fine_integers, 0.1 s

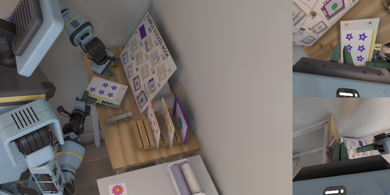R 405 96 859, 68 73 1, 4 -6 100, 2. L 532 96 929, 33 6 -94, -86 -38 -33, 13. Base. Camera -68 -1040 2154, 40 55 -73, 83 -55 4
40500,9616,85938,7637,17686,18426,190,53181,9593,92908,-24030,15913,-3620,1336,0,0,0

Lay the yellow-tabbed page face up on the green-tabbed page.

40501,9616,85737,7618,17680,18426,0,53182,9578,92930,-24030,15913,-3619,1336,6,-1,1
